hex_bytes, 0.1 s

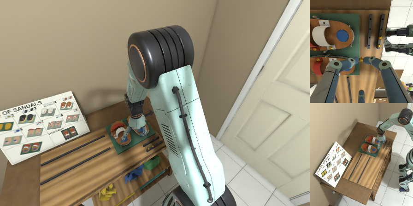R -93 612 445, 0 100 0, 7 0 -100, 72, tips 0 -16 147, 12 7 147, -88 51 135. Base. Camera 737, 0 65 76, 100 0 0

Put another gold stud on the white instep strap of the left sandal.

74976280A800800800831800800800800800800800800800800800800
